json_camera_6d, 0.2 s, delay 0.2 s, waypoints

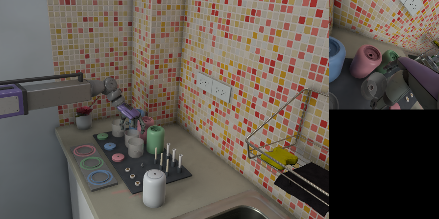R -149 91 1401, -5 92 40, 96 15 -23, 84, tips 15 -2 122, 23 96 121, 6 97 123, -8 32 78, -18 32 71. Base. Camera 746, 5 -92 -40
{"arm": {"position": [-0.149, 0.091, 1.401], "rotation": [0.269, -0.375, 0.887, 0.962, 0.149, -0.228], "gripper": 0.084, "thumb": [0.015, -0.002, 0.122], "index": [0.023, 0.096, 0.121], "middle": [0.006, 0.097, 0.123], "ring": [-0.008, 0.032, 0.078], "little": [-0.018, 0.032, 0.071]}, "base": [0.000, 0.000, 0.000]}

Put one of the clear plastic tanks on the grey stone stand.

{"arm": {"position": [-0.149, 0.099, 1.404], "rotation": [0.270, -0.372, 0.888, 0.962, 0.150, -0.229], "gripper": 0.082, "thumb": [0.015, -0.002, 0.122], "index": [0.023, 0.091, 0.122], "middle": [0.006, 0.096, 0.123], "ring": [-0.009, 0.031, 0.078], "little": [-0.018, 0.033, 0.071]}, "base": [0.000, 0.000, 0.000]}
